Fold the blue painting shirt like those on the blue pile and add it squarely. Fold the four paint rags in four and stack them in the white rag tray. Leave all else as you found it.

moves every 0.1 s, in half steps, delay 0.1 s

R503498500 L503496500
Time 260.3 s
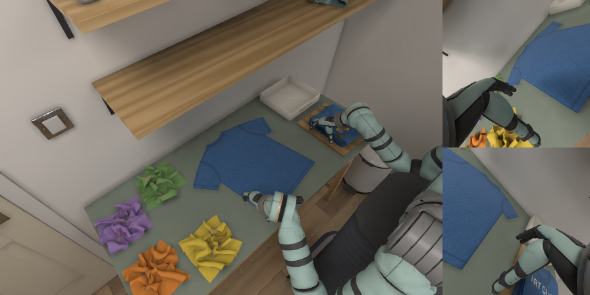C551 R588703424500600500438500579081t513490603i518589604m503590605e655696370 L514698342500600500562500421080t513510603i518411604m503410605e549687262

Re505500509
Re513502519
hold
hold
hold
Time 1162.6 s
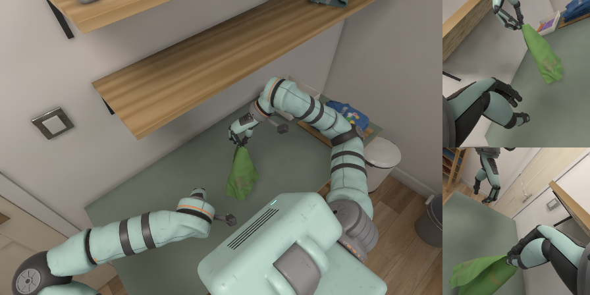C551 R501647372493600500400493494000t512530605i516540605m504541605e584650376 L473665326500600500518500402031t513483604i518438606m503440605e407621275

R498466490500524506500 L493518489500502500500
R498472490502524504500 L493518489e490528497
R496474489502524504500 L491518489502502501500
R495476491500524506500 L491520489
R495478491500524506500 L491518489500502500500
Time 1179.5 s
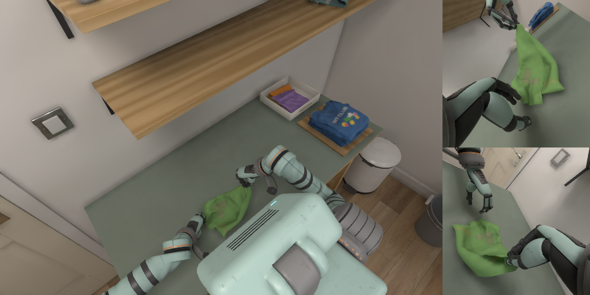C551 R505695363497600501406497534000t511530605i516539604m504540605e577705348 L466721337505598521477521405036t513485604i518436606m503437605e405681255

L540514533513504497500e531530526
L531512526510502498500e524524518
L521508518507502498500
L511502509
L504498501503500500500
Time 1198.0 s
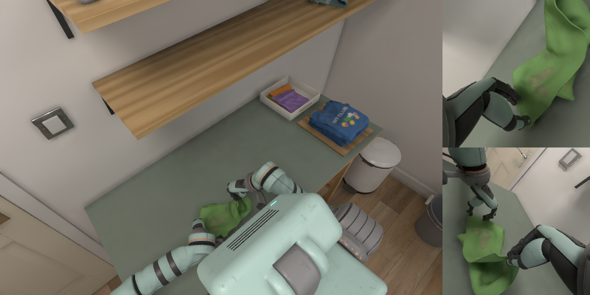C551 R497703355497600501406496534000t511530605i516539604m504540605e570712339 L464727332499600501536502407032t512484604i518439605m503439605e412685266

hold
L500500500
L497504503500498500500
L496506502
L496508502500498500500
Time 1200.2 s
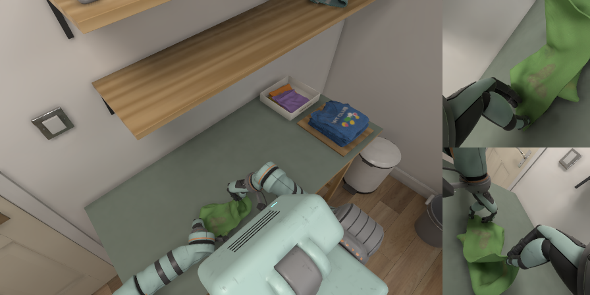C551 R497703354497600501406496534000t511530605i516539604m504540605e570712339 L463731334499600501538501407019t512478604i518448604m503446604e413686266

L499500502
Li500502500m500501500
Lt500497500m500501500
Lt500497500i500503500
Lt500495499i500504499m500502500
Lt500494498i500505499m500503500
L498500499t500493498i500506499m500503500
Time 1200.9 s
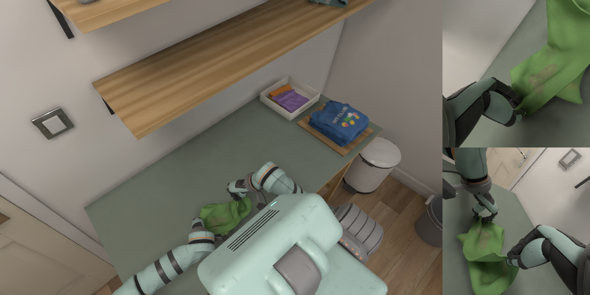C551 R497703354497600501406496534000t511530605i516539604m504540605e570712339 L463731335499600501538502407007t513470603i518450604m503449604e413686266

L499500502
Lt500495499i499505499m500502500
Lm500502500
Lt500495499m500502500
L498500499t501494498i500505498m500503499
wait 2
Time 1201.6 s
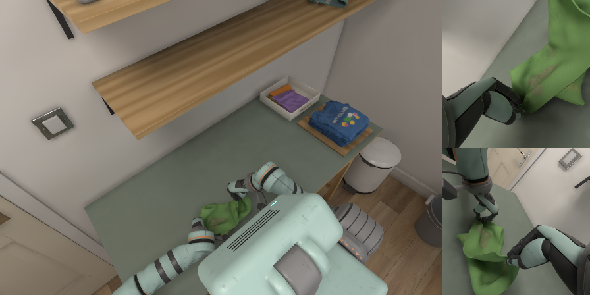C551 R497703354497600501406496534000t511530605i516539604m504540605e570712339 L463731335499600501538502407000t514466602i517454604m503453604e413686266

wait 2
R500496500500498500500 L500492497
R502496501 L500486497i500505498
R505494504500498500500 L500476500
R505494504500496500500 L501468498e494482510
R505494504500494500500 L502464494
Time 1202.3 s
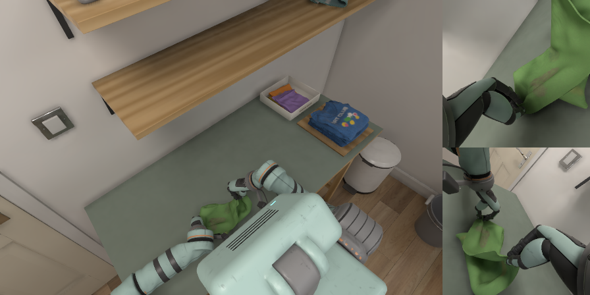C551 R497702356497600501405497532000t511530605i516539604m504540605e570712340 L463727335499600501538502407000t514466602i518454604m503453604e412684267

R505494507500494500500 L501462493498500499500
R505494507500494500500 L501460493498502499500
R505494507500494500500 L503462490
R503494505500494500500 L503464490
R505494504502494501500 L502468488
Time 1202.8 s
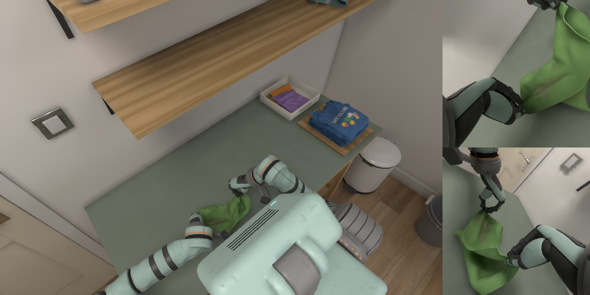C551 R498701358497600501404497526000t511530605i516539604m504540605e572711342 L463717333500600501537501407000t514466602i518454604m503453604e411680269

R505494504 L502474488
R502494501500498500500 L502480491
hold
hold
R501498498
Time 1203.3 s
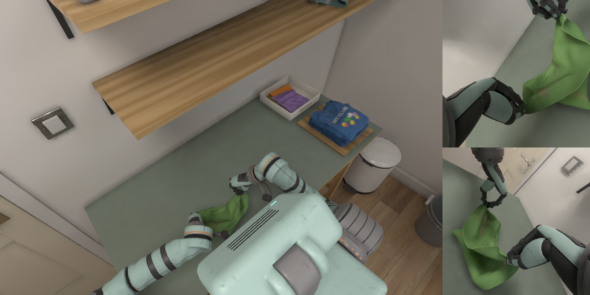C551 R499701359496600501403496524000t511530605i516539604m504540605e572710342 L464713332500600501537501407000t514466602i518454604m503453604e410678269

L501496498500502500500
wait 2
L500498497
hold
R502492501501498498500 L500492497
R502488504501496498500 L501484496
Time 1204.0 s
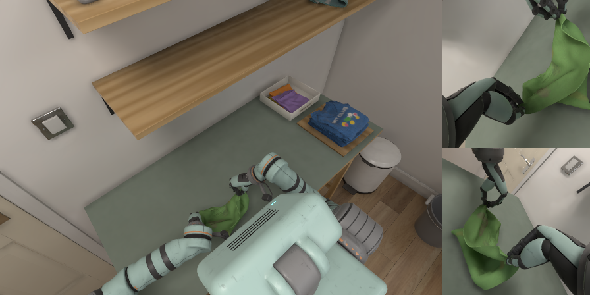C551 R499701359497600501403497524000t511530605i516539604m504540605e572710343 L463713332500600501536501407000t514466602i518454604m503453604e410678269

R502484507498492499500 L501476493500502500500
R505480509498490499500e498484524 L501470493
R505476512500490497500e498482527 L501466493500502500500
R504474514500490497500 L501462493500504500500
R504472514500490497500 L502460491
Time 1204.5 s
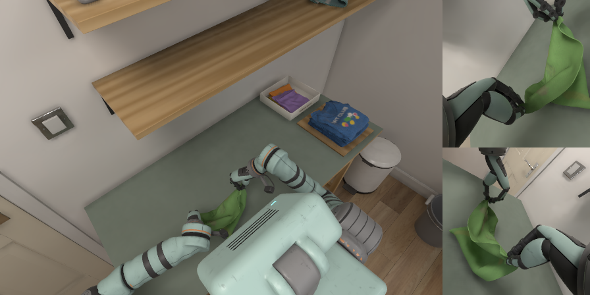C551 R500696363499600500401499515000t511530605i516539604m504540605e573704350 L464705331500600501534501406000t514466602i518454604m503453604e408673270

R505472512501490498500 L503462490500504500500
R504470511501490498500 L505462491
R504470511498490499500 L504462493
R504468511500492500500 L504462493498498499500
R504468508500492500500e495478522 L505462494500494500500
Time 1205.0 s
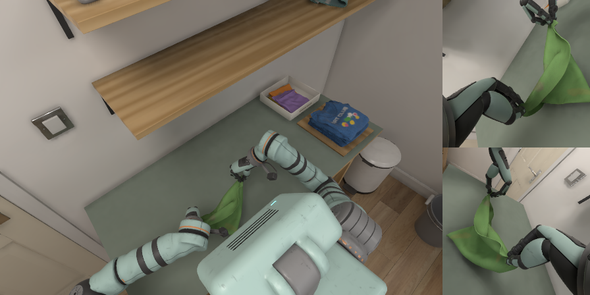C551 R501688366500600500400500506000t511530605i516539604m504540605e574696359 L465695329500600500533500405000t514466602i518454604m503453604e406665273

R504468508500492500500 L508460494500492500500
R502466510500494500500 L509460495499492502500
R504466508500494500500 L508462496499492502500
R504466508500492500500 L509462495500492500500
R502464507500492500500 L509462495501492498500
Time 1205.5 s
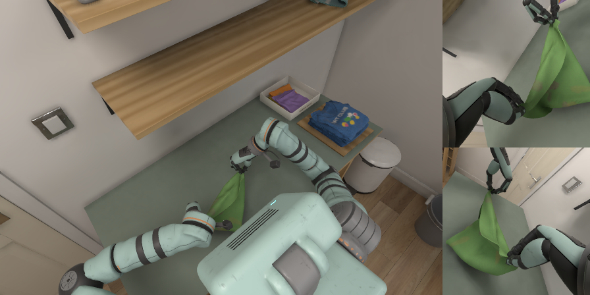C551 R502680370500600500400500499000t511531605i516539604m504540605e574688365 L467685328499600500540500408000t514466602i518454604m503453604e408651279

R502464507500492500500e493474518 L511462496500494500500
R502466507502492501500e490478515 L511462496500494500500
R502466507502492501500e491476516 L511462493500492500500
R502466507500494500500e493472518 L511462493500492500500
R499466507500492500500 L511462496500492500500
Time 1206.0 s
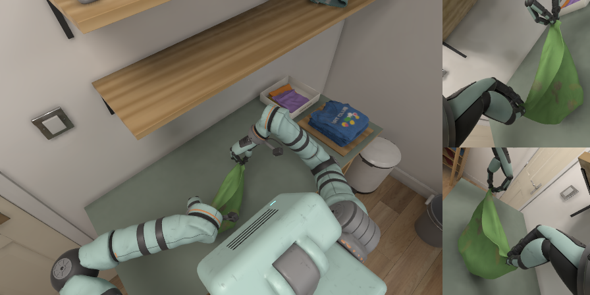C551 R502671372500600500400500492000t511531605i516539604m504540605e573681370 L470675328499600500546501411000t514466602i518454604m503453604e410637283

R499466507500492500500 L512464495500490500500
R502466507500492500500 L511464493500490500500
R500468506500492500500 L511466493500492500500
R499472504501494498500 L511470493500494500500e510474503
R500478503503496500500 L509476495500494500500
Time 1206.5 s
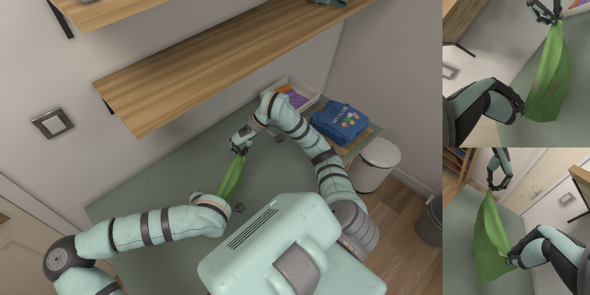C551 R502663375500600500401500484000t511531605i516539604m504540605e572673374 L473667327499600500553501415000t514466602i518454604m503453604e415624285

R500482500502496501500 L505482497
L503490497
R498494499
hold
hold
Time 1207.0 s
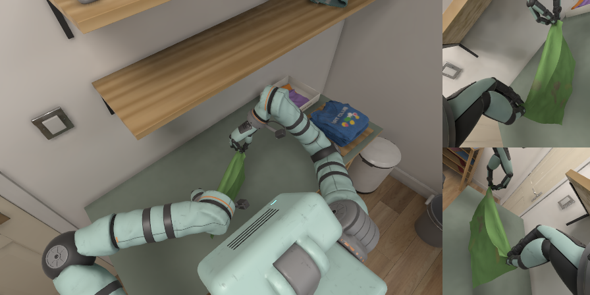C551 R502661376500600500402500482000t511531605i516539604m504540605e572671374 L474665327499600500555500416000t514466602i518454604m503453604e416621285

hold
L501496496
hold
R500498494
hold
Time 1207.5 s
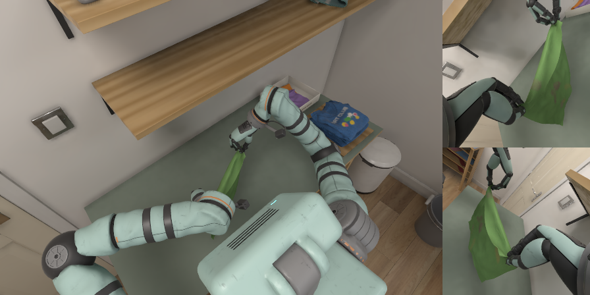C551 R502661375500600500402500482000t511531605i516539604m504540605e572671374 L474664327499600500554501416000t514466602i518454604m503453604e416621285

R500496497
hold
hold
hold
hold
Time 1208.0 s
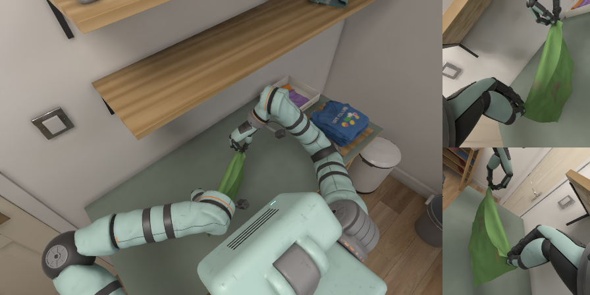C551 R502661375500600500402500482000t511531605i516539604m504540605e572671374 L474665327499600500554500416000t514466602i518454604m503453604e416621285

hold
hold
hold
hold
hold
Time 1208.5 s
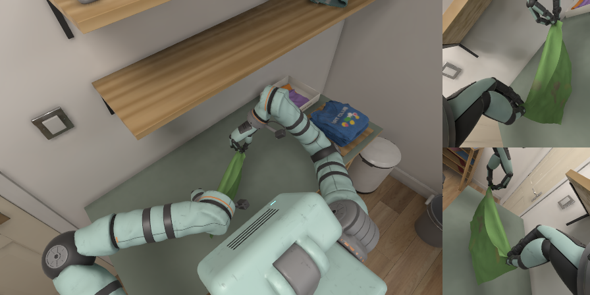C551 R502661375500600500402500482000t511531605i516539604m504540605e572671374 L474665327499600500554500416000t514466602i518454604m503453604e416621285

hold
hold
R500504497502498501500 L500506497502498501500
R498512499502498504500 L501516496503498503500
R497518500503498505500e485540487 L500524494503496505500
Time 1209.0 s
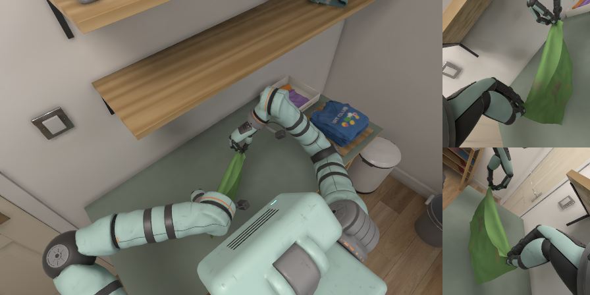C551 R502662376498600501402498482000t511531605i516539604m504540605e572673373 L474667327498600501555502417000t514466602i518454604m503453604e416622285

R495524503506496508500e480548483 L500528494504496508500
R491526505507496511500e481550479 L497530495505496509500
R486524507507498511500e475548477 L493530496507498511500e510490506
R481522510507498511500 L484526500508500512500
R473520514507500511500 L476520506508500512500
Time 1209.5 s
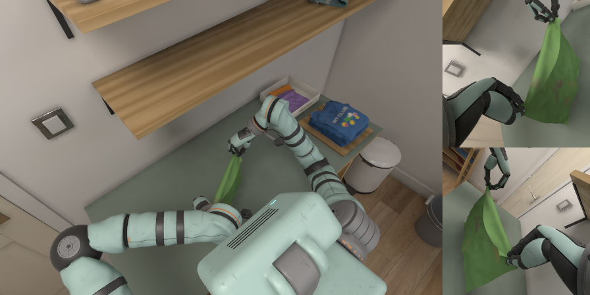C551 R499670378488599506403490479000t511531605i516539604m504540605e566686367 L472675327489599506557512419000t514466602i518454604m503453604e419621287

R466518516509500511500 L467518514507500511500
R464516514509500511500 L462518520507500511500
R464518514507500511500 L463518519507500511500
R470518514505500509500e448530472 L466518516505500509500e480540493
R473518514e449524473 L470520514505500507500e479546490
